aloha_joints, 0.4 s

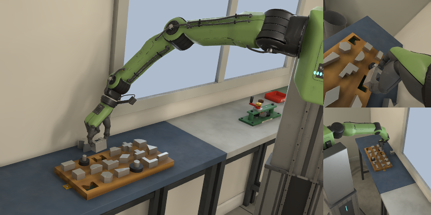R joints -57 73 53 26 88, 146 -696 100, -11 2 -99, 94 -33 -11, 28, tips 15 17 125, 15 75 125, 7 45 62, -10 43 55. Torso joints 901. Camera 1273 31 786, -85 -37 -37, -44 89 12
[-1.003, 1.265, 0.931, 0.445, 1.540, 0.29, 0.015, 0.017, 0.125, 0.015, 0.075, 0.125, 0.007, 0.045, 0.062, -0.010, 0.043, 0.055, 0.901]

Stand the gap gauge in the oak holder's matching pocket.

[-0.893, 1.148, 0.933, 0.338, 1.359, 0.13, 0.017, 0.037, 0.121, 0.017, 0.056, 0.121, 0.007, 0.045, 0.062, -0.010, 0.042, 0.056, 0.901]
